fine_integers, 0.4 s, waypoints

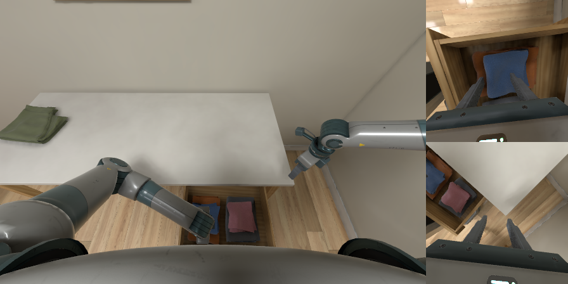R 424 -356 981, 0 1 -100, 55 -83 -1, 58. L 255 37 759, 13 0 -99, 99 0 13, 76. Base. Head 0 55. Camera 127 -2 1628, 57 0 -82, 0 -100 0
42435,-35587,98102,-30003,-9079,2,5787,25504,3668,75873,21549,21483,1428,7559,0,0,0,-1,9605

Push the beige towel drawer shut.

42416,-35608,98106,-30002,-9078,-1,5787,25130,3624,77602,21816,21743,913,7559,-1,3,-1,-1,9594
